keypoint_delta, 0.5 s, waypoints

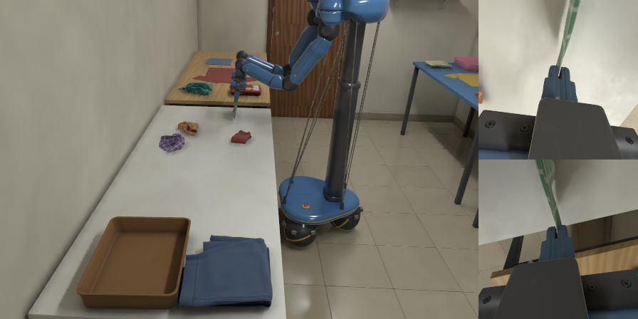R 1 805 2598, -12 99 0, -99 -12 4, 2. L -6 805 2389, -13 99 1, 99 13 -3, 2. Base. Camera 950, 1 45 89, 100 -2 0

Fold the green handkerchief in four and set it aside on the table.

R458504498485498502495498501 L458504499486498499495498498 B500500500
